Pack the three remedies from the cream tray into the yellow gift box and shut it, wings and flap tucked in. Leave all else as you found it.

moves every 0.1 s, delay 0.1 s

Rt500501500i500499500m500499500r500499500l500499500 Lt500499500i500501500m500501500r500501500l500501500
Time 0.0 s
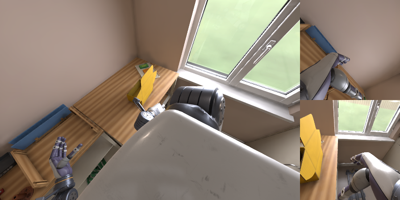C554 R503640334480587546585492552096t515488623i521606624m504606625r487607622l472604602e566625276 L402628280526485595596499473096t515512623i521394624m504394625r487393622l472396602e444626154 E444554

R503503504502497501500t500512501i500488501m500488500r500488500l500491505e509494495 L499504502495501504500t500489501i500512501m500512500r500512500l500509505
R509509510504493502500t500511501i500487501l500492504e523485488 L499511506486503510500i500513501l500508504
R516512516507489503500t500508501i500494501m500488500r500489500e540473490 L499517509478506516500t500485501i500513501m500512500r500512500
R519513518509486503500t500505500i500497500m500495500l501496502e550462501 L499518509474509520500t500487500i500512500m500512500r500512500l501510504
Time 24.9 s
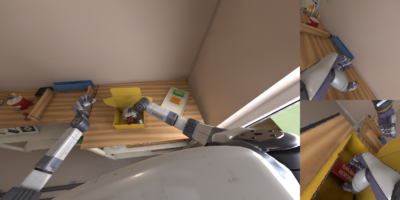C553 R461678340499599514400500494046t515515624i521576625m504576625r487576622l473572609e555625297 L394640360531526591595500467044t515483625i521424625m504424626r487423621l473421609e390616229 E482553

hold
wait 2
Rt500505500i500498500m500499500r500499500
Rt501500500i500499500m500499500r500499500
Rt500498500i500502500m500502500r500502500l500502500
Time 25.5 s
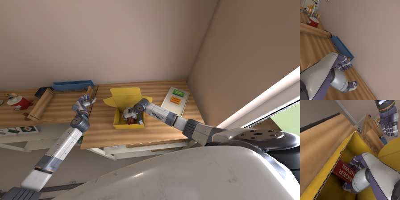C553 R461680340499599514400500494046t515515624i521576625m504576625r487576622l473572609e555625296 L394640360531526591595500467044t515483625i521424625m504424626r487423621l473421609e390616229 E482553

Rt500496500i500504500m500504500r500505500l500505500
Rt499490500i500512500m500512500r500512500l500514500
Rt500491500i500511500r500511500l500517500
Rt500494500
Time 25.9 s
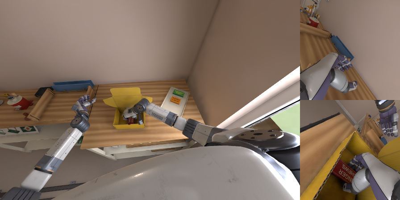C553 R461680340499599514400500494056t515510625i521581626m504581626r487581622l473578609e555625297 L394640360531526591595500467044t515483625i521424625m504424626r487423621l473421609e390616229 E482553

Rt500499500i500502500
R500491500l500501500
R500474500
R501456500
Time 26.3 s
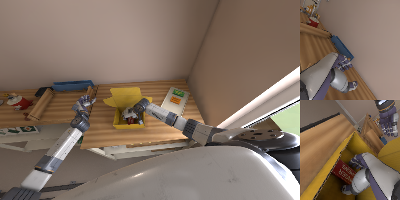C553 R461679340499599514400500494069t515505625i521589626m504588626r487588622l473591609e555625297 L394640360531526591595500467044t515483625i521424625m504424626r487423621l473421609e390616229 E482553

R502446499e505494509
R512447496500503500500
R528454491500506500500
R543467486499509499500
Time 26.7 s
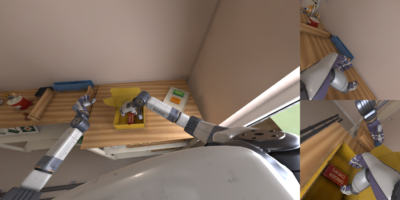C553 R463659340499599514400499495069t515505625i521588626m504588626r487588622l473591609e559623299 L394640360531526591595500467044t515483625i521424625m504424626r487423621l473421609e390616229 E482553

R552480483499511499500
R557488483500513500500
R558492487500514500500
R559494496499517500500
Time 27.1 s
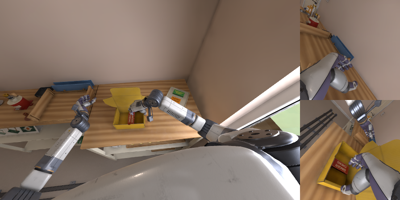C553 R482649333501599514401499510069t515505625i521588626m504588626r487588622l473591609e577622293 L394640360531526591595500467044t515483625i521424625m504424626r487423621l473421609e390616229 E482553

R558496507499522499500e542491472
R556499519500526499500e533492474
R552502528500528499500e523494479
R548504536500529500500e514496485
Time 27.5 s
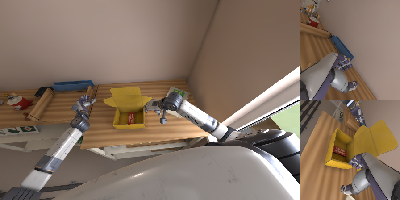C553 R506647336505599513408500539069t515505625i521588626m504588626r487588622l473591609e595618282 L394640360531526591595500467044t515483625i521424625m504424626r487423621l473421609e390616229 E482553

R544505541500530500500
R541507544500530499500
R538508546500530499500
R536508548500530499500
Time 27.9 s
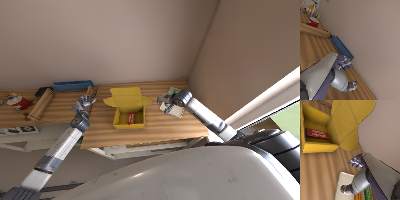C553 R525648351510599509431500573069t515505625i521588626m504588626r487588622l473591609e598618277 L394640360531526591595500467044t515483625i521424625m504424626r487423621l473421609e390616229 E482553

R534508550500530500500
R533509551500530500500
R532510551500530499500
R532509551501530499500
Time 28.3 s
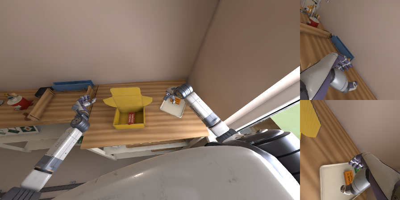C553 R540652371512599504468500595069t515505625i521588626m504588626r487588622l473591609e591621282 L394640360531526591595500468044t515483625i521424625m504424626r487423621l473421609e390616229 E482553

R533509552501530499500
R533509552500530499500
R532509552500530499500
R530508549501528500500
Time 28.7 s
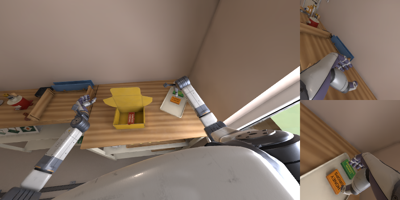C553 R553656391513599498509501600069t515505625i521588626m504588626r487588622l473591609e580621293 L394640360531526591595500468044t515483625i521424625m504424626r487423621l473421609e390616229 E482553

R526507544501525500500
R519505532500518499500
R508502516500509499500
hold
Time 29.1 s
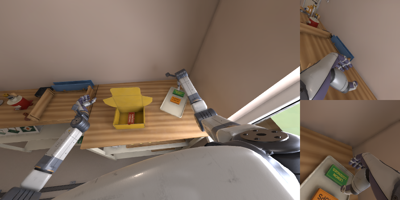C553 R565658408512599494543501590069t515505625i521588626m504588626r487588622l473591609e569615308 L394640360531526591595500468044t515483625i521424625m504424626r487423621l473421609e390616228 E482553

hold
hold
hold
hold
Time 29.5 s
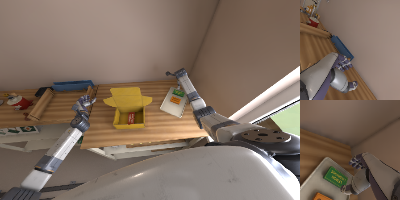C553 R565658409512599494545500589069t515505625i521588626m504588626r487588622l473591609e568614309 L394640360531526591595500467044t515483625i521424625m504424626r487423621l473421609e390616229 E482553

hold
R499500500
hold
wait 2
R501514500
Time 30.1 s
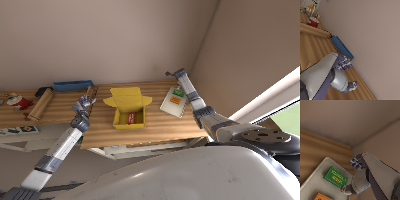C553 R565659409512599494545500590069t515505625i521588626m504588626r487588622l473591609e568614309 L394640360531526591595500467044t515483625i521424625m504424626r487423621l473421609e390616229 E482553

R502528498
R503539497
R504541498
R504537498
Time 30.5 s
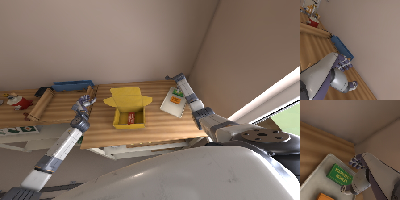C553 R566670409512599493544500590069t515505625i521588626m504588626r487588622l473591609e567615308 L394640360531526591595500467044t515483625i521424625m504424626r487423621l473421609e390616229 E482553

R502528498
R501515499
hold
hold
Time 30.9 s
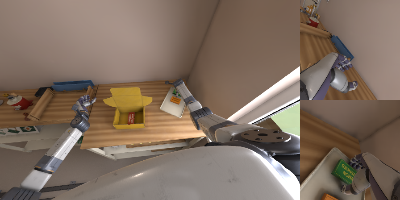C553 R566680408512599494544500590068t515505625i521588626m504588626r487588622l473591609e565615308 L394640360531526591595500467044t515483625i521424625m504424626r487423621l473421609e390616229 E482553

hold
hold
hold
R501500500
hold
R501500500
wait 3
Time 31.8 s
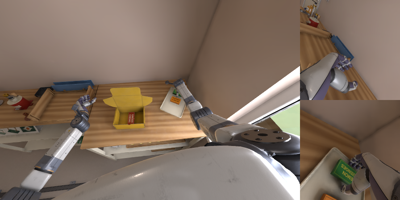C553 R567680408512599494545500590068t515505625i521588626m504588626r487588622l473591609e565615308 L394640360531526591595500467044t515483625i521424625m504424626r487423621l473421609e390616229 E482553

Rt500511500i500489500m500488500r500488500l500488501
hold
Rt500510500i500489500m500488500r500488500l500489500
Rt500508500l500499499
Rt500499500i500499500m500499500r500499500l500495499
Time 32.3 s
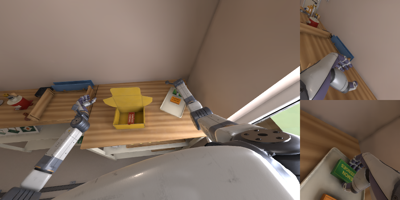C553 R567680408512599494545500590049t515513625i521578626m504577626r487577622l473578610e565615308 L394640360531526591595500467044t515483625i521424625m504424626r487423621l473421609e390616229 E482553

Rt500504499i500498499m500499499r500499500
Rt500508499i500496499m500498499
hold
Rt500510499i500495500m500496500l500498500
hold
R499491500m500496499r501498499
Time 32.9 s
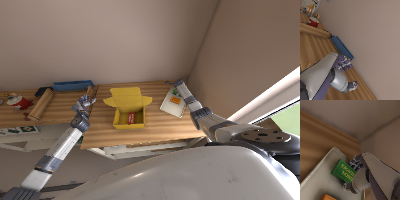C553 R567680408512599494545500590048t515514625i521577625m504577626r487577622l473573609e565615308 L394640360531526591595500467044t515483625i521424625m504424626r487423621l473421609e390616229 E482553

R497475500
R492459496500497500500
R484451489500493500500
R476455478500487500500t499509499i500495499r500499500e519509481
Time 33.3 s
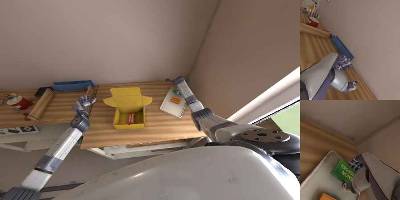C553 R565671407512599494543500590048t515514625i521577626m504576625r488576621l473572609e567616307 L394640360531526591595500467044t515483625i521424625m504424626r487423621l473421609e390616228 E482553

R469465467500482500500
R465477458499478500500
R462485455499476500500
R462490453500475500500
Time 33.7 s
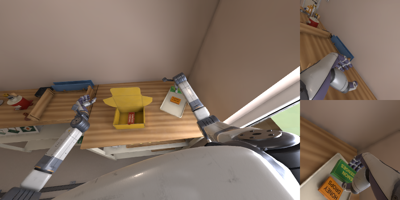C553 R554656396514599497522500598048t515513624i521576625m504576625r488576622l473572609e574621297 L394640360531526591595500467044t515483625i521424625m504424626r487423621l473421609e390616229 E482553

R461493453500475500500
R462493452499475500500
R462493451499475501500
R464494450499475501500
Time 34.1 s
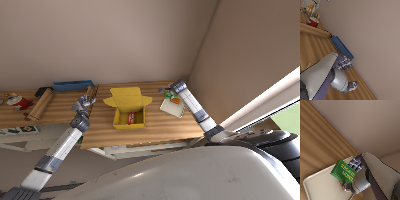C553 R539652377515599503487499599048t515513624i521576625m504576625r488576622l473572609e581624286 L394640360531526591595500467044t515483625i521424625m504424626r487423621l473421609e390616229 E482553

R466495449499475500500
R468496448499476500500
R471498446499477501500
R471501449500477501500
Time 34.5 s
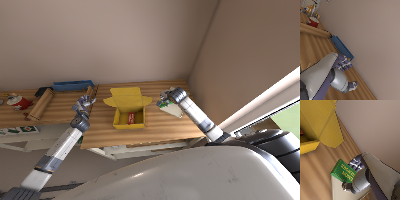C553 R525650356513599507455500589048t515513624i521576625m504576625r488576622l473572609e588624277 L394640360531526591595500467044t515483625i521424625m504424626r487423621l473421609e390616229 E482553

R467503455500476500500
R461504467499476500500
R455504480499475500500
R451504490499475501500
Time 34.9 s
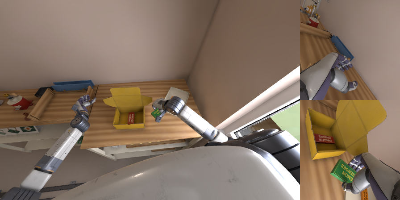C553 R511650339510599511428500569048t515513624i521576625m504576625r488576622l473572609e590624274 L394639360531526591595500467044t515483625i521424625m504424626r487423621l473421609e390616229 E482553

R449504496500474501500
R448504500500475501500
R447503502500475500500
R446503504500475500500
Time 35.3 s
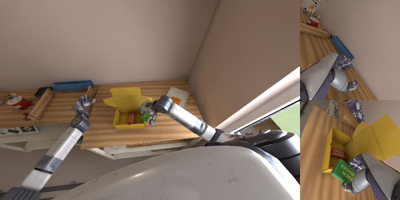C553 R491652336506599513408500540048t515513624i521576625m504576625r488576622l473572609e581625284 L394640360531526591595500468044t515483625i521424625m504424626r487423621l473421609e390616229 E482553

R445503506500475501500
R449502507499477501500
R456501507500481500500
R469501505500486500500t501509499r499499500
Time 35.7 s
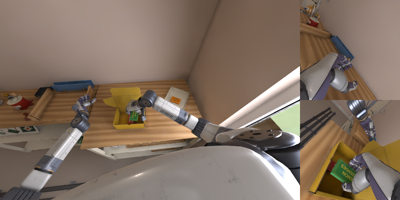C553 R469653337501599514400500506048t515513624i521576625m504576625r488576622l473572609e565623298 L394640360531526591595500468044t515483625i521424625m504424626r487423621l473421609e390616228 E482553

R486501502
hold
hold
R501499500500500501500
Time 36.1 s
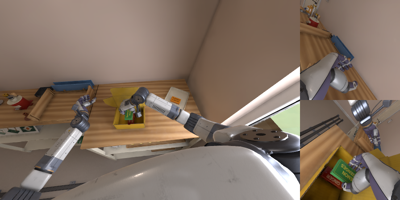C553 R461654339500599514400501493048t515514624i521576625m504576625r487576622l473572609e558621303 L394640360531526591595500467044t515483625i521424625m504424626r487423621l473421609e390616229 E482553

hold
hold
R500513501
R500527502
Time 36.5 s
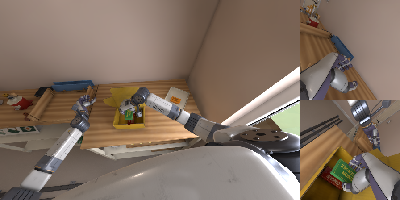C553 R461654339499599514400500493048t515514624i521576625m504576625r487576622l473572609e558621303 L394640360531526591595500467044t515483625i521424625m504424626r487423621l473421609e390616229 E482553

R500539502
R499543502
R499539501
R500531501t499509499m501497500r501499500
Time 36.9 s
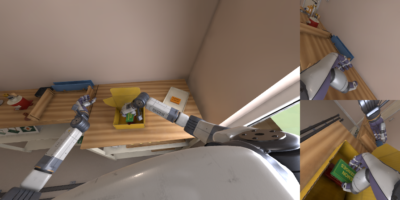C553 R461667340499599514400500493048t515514624i521576625m504576625r487576622l473572609e557623300 L394640360531526591595500467044t515483625i521424625m504424626r487423621l473421609e390616229 E482553

R500517501
R500506501
hold
hold
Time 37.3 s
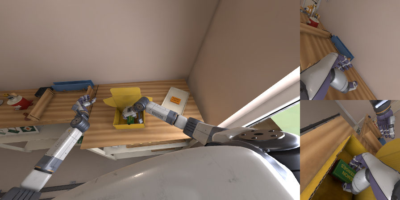C553 R461676340499599514400500493048t515514624i521576625m504576626r488576622l473572609e556624298 L394640360531526591595500467044t515483625i521424625m504424626r487423621l473421609e390616229 E482553

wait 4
Rt500505500i500498500m500498500r500499500
Rt500501500i500499500m500499500r500499500
Rt500498500i500502500m500502500r500502500l500502500
Rt500496500i500504500m500505500r500505500l500505500
Rt500490500i500512500m500513500r500512500l500514500
Rt500490500i500512500m500513500r500513500l500518499
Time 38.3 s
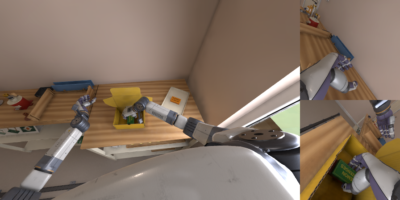C553 R461676340499599514400500493052t515511624i521578625m504578626r488578622l473574609e556624298 L394640360531526591595500467044t515483625i521424625m504424626r487423621l473421609e390616229 E482553

Rt500494500m500509499r500509500
Rt500499500m500503499l500506499
R499491500l500501500
R500474500
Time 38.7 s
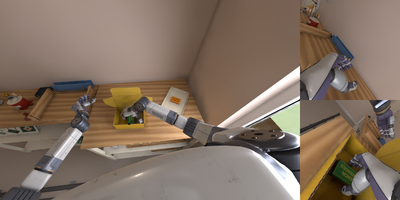C553 R461676340499599514400500493073t515503625i521590625m504591625r487590622l473592608e556624298 L394640360531526591595500467044t515483625i521424625m504424626r487423621l473421609e390616229 E482553

R502456500
R505446498501501499500l500501500
R516449495504503497500l500500501
R532460490507506495500l500501500
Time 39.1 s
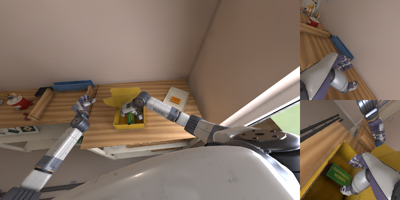C553 R462660340499599514400500494072t515503625i521590625m504590625r487590622l473592608e558622301 L394640360531526591595500467044t515483625i521424625m504424626r487423621l473421609e390616229 E482553

R547472486508510493500e536500489
R554480485508514493500e539501483
R556484488506519493500l500499500e537501481
R557486491503524493500e534499481
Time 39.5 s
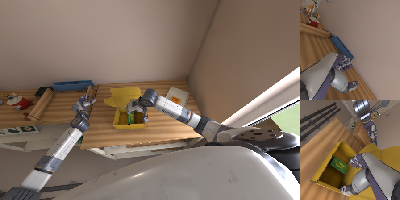C553 R478647336509596525401508507072t515503625i521590625m504590625r487590622l472593608e571621298 L394640360531526591595500467044t515483625i521424625m504424626r487423621l473421609e390616229 E482553

R558486496499529494500e528498482
R557487502497533494500
R556487512495536493500l500498501
R552486523494538492500
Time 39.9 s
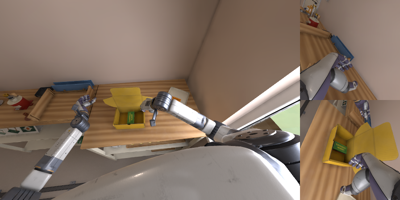C553 R502641334525595519411515544072t515503625i521590625m504590625r487590622l472592608e584620291 L394640360531526591595500467044t515483625i521424625m504424626r487423621l473421609e390616229 E482553

R545488535493538491500l500499501
R539491546492538490500l500502500
R535497552492537488500
R535503554493537487500
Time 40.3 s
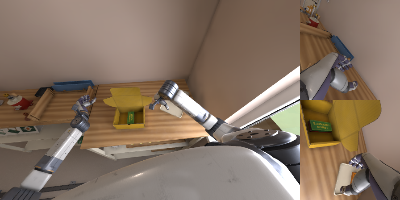C553 R522636345539592493447529580072t515503625i521590625m504590625r487590622l472591609e582619296 L394640360531526591595500467044t515483625i521424625m504424626r487423621l473421609e390616229 E482553

R536511551496536485500e482485530
R537518547498535484500e491479531
R538524545503533483500e494478527
R537528544508530483500e489485520
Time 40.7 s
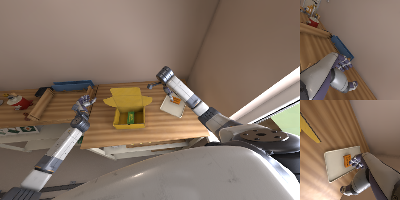C553 R536639364545582464499541591072t515503625i521590625m504590625r487590622l472592608e575612308 L394640360531526591595500468044t515483625i521424625m504424626r487423621l473421609e390616229 E482553

R530532542515524485500e484494512
R519535540521518488500e483501505
R510532535523511492500
R504527527520506496500
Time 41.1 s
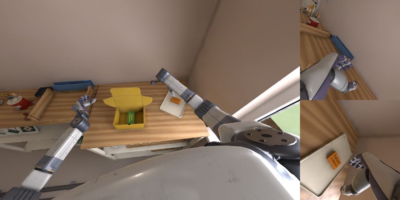C553 R548650381547579462539520590072t515503625i521590625m504590625r487590622l472592608e569609314 L394640360531526591595500468044t515483625i521424625m504424626r487423621l473421609e390616228 E482553

R500517517514502498500
R499509508
hold
hold
